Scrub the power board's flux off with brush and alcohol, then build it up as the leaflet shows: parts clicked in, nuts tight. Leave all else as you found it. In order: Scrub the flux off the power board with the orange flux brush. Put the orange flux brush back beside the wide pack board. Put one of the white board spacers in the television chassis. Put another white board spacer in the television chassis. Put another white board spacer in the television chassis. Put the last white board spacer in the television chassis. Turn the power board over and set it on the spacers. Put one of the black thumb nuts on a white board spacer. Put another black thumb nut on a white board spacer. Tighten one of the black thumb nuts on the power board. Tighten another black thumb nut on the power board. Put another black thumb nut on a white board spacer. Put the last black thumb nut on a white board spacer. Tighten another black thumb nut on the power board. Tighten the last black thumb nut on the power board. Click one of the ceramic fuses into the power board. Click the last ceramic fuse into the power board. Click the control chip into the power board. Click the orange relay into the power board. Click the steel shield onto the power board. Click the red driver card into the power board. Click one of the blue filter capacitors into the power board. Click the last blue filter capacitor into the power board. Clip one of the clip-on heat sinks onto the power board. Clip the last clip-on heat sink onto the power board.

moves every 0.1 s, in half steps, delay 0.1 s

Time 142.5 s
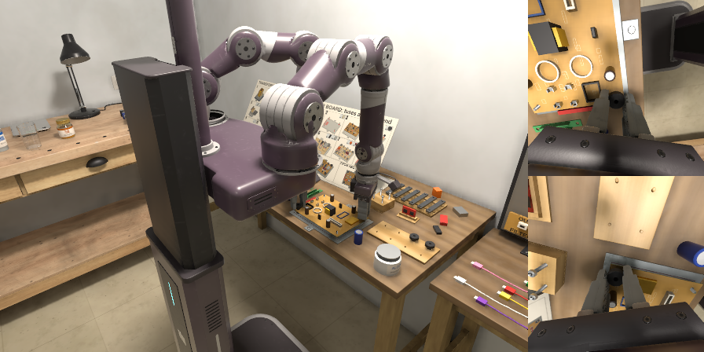C528 R573662484503600502435504424024e563537474 L521662498498600498401497489024e525535500

R500498498502606502500 L498498500496604497500
R501498496502606502500 L496498499496604499500e500500502
R501498496502604500500 L496498499496604497500
R501498496502604502500 L496498499496604497500
R499498496502606502500 L496498499498604500500
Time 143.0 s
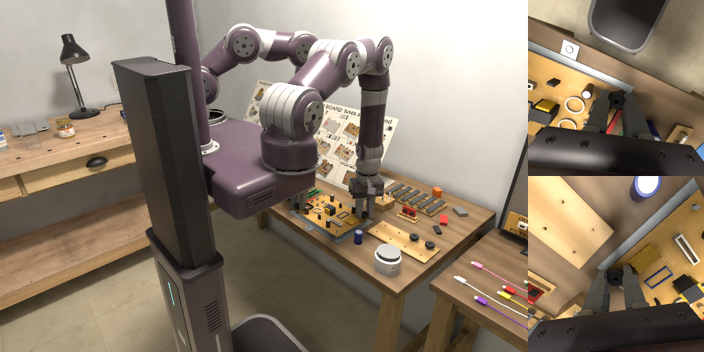C528 R573662484503600502401503512024e564537474 L521662498498600499436500577024e524535500

R499498496504606503500 L496498499498604500500e498500502
R499498496504606501500 L496498501496604497500
R498498498502606502500 L496498501496606497500
R498498498504606503500 L494498501496604499500
R498498498504606501500 L496498501496604499500
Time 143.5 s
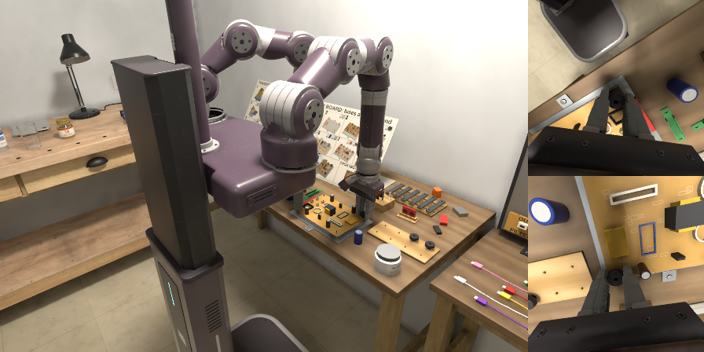C528 R573662484502600501456500590024e564537474 L521662498499600499530501595024e522535499

R500498498504606501500 L496498501496606499500e493500503
R500498498504600501500 L496498501498600500500
R500498498504564501500 L498498502500562498500e496500501
R498498500502524500500 L498498500500524498500
hold
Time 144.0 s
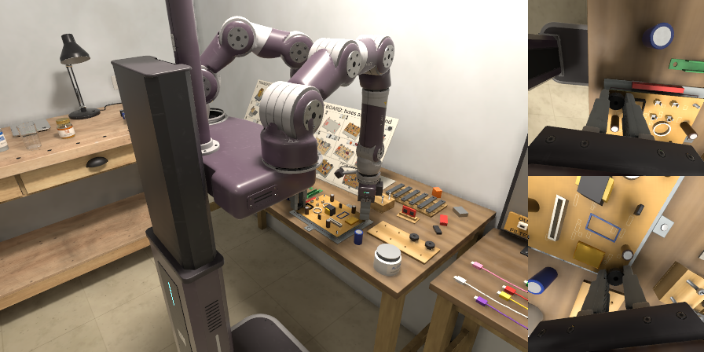C528 R573662484502600503531497595024e564537474 L521662498498600499587502549023e520535500

hold
R498498500502534500500e492502490
R498498500502562500500
R498498500502546500500
R500498500500518500500
